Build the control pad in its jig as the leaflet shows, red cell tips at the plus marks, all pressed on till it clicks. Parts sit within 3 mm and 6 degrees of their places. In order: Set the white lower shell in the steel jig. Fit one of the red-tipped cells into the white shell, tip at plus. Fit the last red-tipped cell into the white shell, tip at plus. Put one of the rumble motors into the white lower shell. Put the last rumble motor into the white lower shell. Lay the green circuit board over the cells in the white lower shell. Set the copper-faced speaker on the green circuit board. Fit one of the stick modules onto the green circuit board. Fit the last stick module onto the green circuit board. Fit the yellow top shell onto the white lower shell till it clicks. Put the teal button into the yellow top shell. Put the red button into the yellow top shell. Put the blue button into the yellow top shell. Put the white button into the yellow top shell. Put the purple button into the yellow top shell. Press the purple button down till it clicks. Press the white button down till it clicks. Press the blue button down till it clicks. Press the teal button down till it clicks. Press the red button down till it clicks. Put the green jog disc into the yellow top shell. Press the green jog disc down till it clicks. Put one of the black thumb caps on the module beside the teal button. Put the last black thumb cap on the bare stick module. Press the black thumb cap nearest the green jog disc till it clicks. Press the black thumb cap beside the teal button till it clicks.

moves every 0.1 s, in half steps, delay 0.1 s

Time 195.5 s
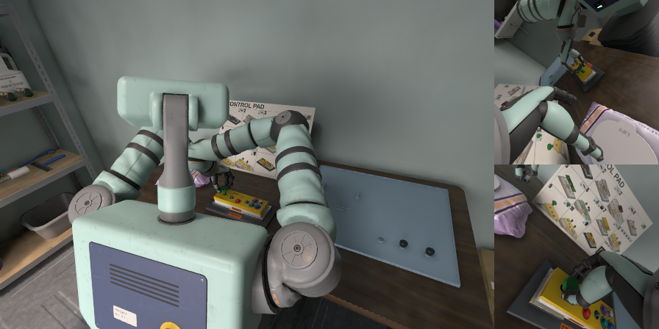C531 R468627428500600500564500577023t513519604i518555605m503555605e521559389 L429614467500600500411500546080t513510603i518411604m503410605e442554418

hold
hold
R504498499
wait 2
R501496496
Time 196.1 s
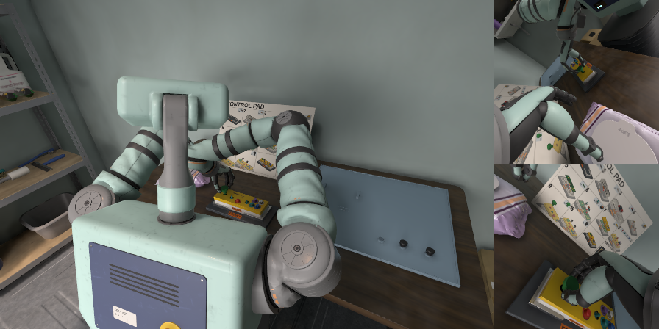C531 R468627428500600500564500577023t513519604i518555605m503555605e521559389 L429614467500600500411500546080t513510603i518411604m503410605e442554418

hold
hold
R500500498498500502500
R500502500495500503500
R502504500495500503500
